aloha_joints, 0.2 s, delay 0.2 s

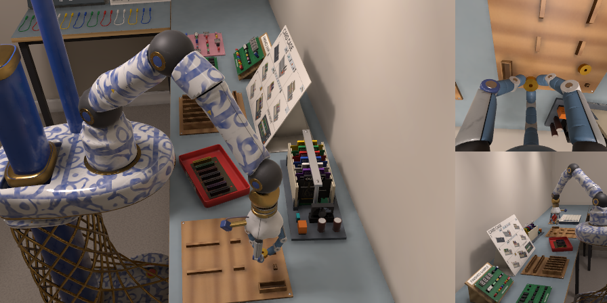R joints 36 44 -4 96 4 40 -107, 444 -315 72, 0 0 -100, 42 91 0, 20, tips 0 -19 146, 16 10 146, -15 9 145. Torso joints 576. Base. Camera 320 -1063 1003, 5 78 -63, 100 -9 -3
[0.633, 0.769, -0.069, 1.672, 0.066, 0.704, -1.872, 0.14, 0.000, -0.019, 0.146, 0.016, 0.010, 0.146, -0.015, 0.009, 0.145, 0.576, 0.000, 0.000, 0.000]

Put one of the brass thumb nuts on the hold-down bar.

[0.491, 0.693, -0.043, 1.584, 0.037, 0.871, -1.775, 0.03, 0.000, -0.008, 0.141, 0.003, 0.000, 0.138, -0.003, 0.001, 0.138, 0.576, 0.000, 0.000, 0.000]
